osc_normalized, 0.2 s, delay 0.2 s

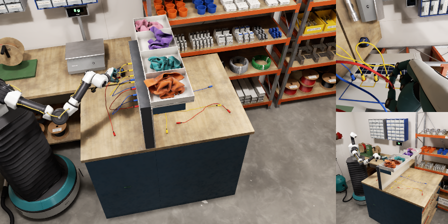R 613 -495 278, 68 -30 -67, 54 82 18, 0, tips 17 36 105, 23 57 108, 6 45 63, -10 43 56, -22 42 51. Base. Camera -464 -1761 1691, 53 42 -73, 60 -80 -3

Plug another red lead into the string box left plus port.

[0.072, -0.088, 0.033, 0.029, -0.013, -0.057, 1.00, 0.007, 0.031, -0.025, 0.005, -0.026, -0.022, 0.000, 0.000, 0.000, 0.000, 0.000, 0.000, 0.000, 0.000, 0.000, 0.000, 0.000, 0.000]
